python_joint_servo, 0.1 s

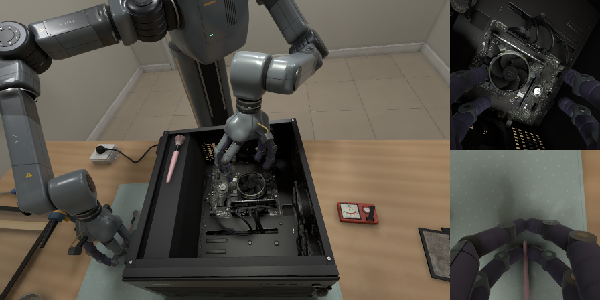R joints 69 107 -98 94 -97 47 -56, 422 -698 29, 22 -21 -95, -68 -73 0, 0, tips 22 -6 176, 22 10 176, -22 11 176, -22 -11 176. L joints 52 -3 -55 83 -135 97 -35, 523 -258 167, 11 -27 -96, -18 -95 25, 100, tips 22 60 176, 22 -59 176, -22 -59 176, -22 60 176. Torso joints 608. Camera 836 -461 681, -59 29 -75, 59 79 -16
right.servo_j([1.205, 1.876, -1.708, 1.641, -1.687, 0.812, -0.969])
right.gripper.move(0.000)
right.move_thumb(0.022, -0.006, 0.176)
right.move_index(0.022, 0.010, 0.176)
right.move_middle(-0.022, 0.011, 0.176)
right.move_ring(-0.022, -0.011, 0.176)
left.servo_j([0.914, -0.054, -0.959, 1.450, -2.356, 1.693, -0.618])
left.gripper.move(0.100)
left.move_thumb(0.022, 0.060, 0.176)
left.move_index(0.022, -0.059, 0.176)
left.move_middle(-0.022, -0.059, 0.176)
left.move_ring(-0.022, 0.060, 0.176)
torso.move(0.608)

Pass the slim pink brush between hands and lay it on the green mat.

right.move_thumb(0.022, -0.003, 0.174)
right.move_index(0.022, 0.007, 0.174)
right.move_middle(-0.022, 0.006, 0.174)
right.move_ring(-0.022, -0.005, 0.174)
